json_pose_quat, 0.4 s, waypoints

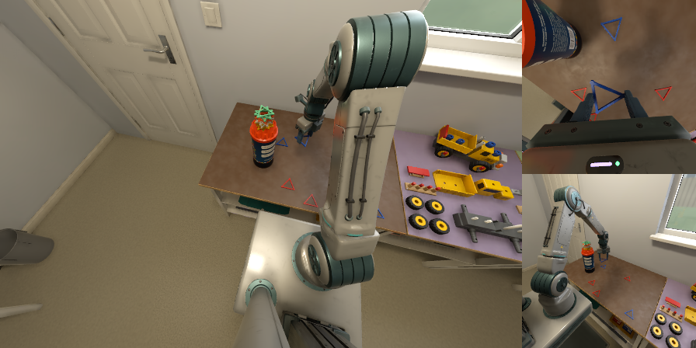R 536 103 943, 0 0 -100, 78 -62 0, 56. Base. Camera -13 166 1538, 47 12 -87, 24 -97 0
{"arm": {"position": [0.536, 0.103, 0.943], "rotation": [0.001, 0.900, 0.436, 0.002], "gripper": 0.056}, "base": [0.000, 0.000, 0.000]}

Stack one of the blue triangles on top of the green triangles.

{"arm": {"position": [0.528, 0.156, 1.082], "rotation": [0.002, 0.927, 0.374, 0.000], "gripper": 0.046}}
